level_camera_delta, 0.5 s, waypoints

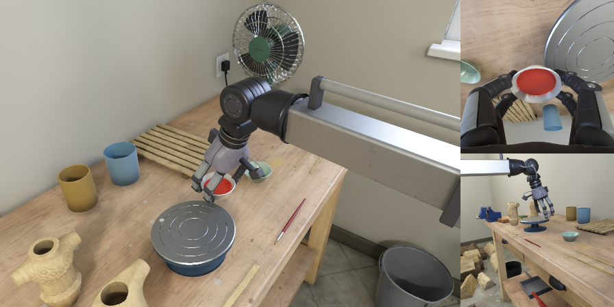R -27 481 573, -23 95 19, -67 -2 -74, 54, tips 19 -37 146, 18 33 146, -18 34 146, -18 -36 146. Camera 1463, 1 56 83, 100 -1 0

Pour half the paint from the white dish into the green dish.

R581502583498514499485t500505499i500490498m500490498r500511498
